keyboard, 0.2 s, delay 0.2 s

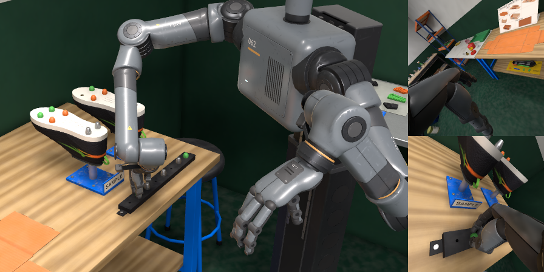R -148 946 1333, -1 100 -1, -31 1 95, 9, tips 17 33 123, 24 57 124, 6 59 125, -13 40 60. L 142 596 751, 0 100 0, 89 0 45, 96, tips 17 13 122, 29 -106 123, 6 -107 125, -18 -107 121. Base. Camera 978, 2 49 87, 100 -5 0

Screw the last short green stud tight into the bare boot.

R> a1 r37 w1 q1 x9 thumb 0 -1 1 ring 0 1 -1
